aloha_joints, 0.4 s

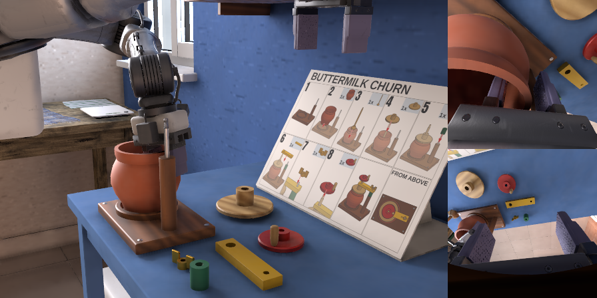R joints 104 44 -89 109 103 -97 66, 482 -189 344, 0 0 -100, 0 -100 0, 94. L joints 83 30 -107 134 64 -73 138, 327 56 110, 9 -15 -98, 49 -85 18, 40. Torso joints 300. Camera -7 -741 373, 48 84 -25, 87 -49 0
[1.451, 0.524, -1.867, 2.342, 1.111, -1.274, 2.416, 0.43, 1.822, 0.765, -1.555, 1.900, 1.805, -1.691, 1.150, 1.00, 0.300]

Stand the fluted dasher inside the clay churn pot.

[1.577, 0.575, -1.796, 2.411, 1.298, -1.294, 2.364, 0.43, 1.824, 0.764, -1.554, 1.899, 1.807, -1.692, 1.150, 1.00, 0.298]
